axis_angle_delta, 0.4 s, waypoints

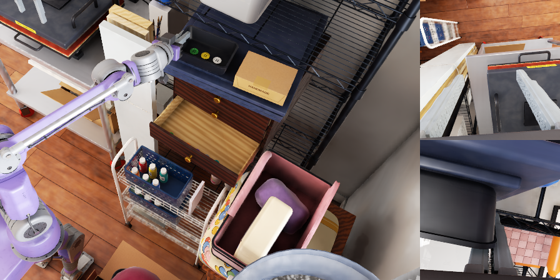R 621 -325 1316, 94 5 -33, -9 99 -13, 3. L 481 176 1244, 0 0 -100, 0 100 0, 80. Camera -185 -774 2251, 48 18 -86, 49 -87 9

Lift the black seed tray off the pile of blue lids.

right position: -1.2 0.0 0.8; gripper: 0.0
left position: 0.0 0.0 0.0
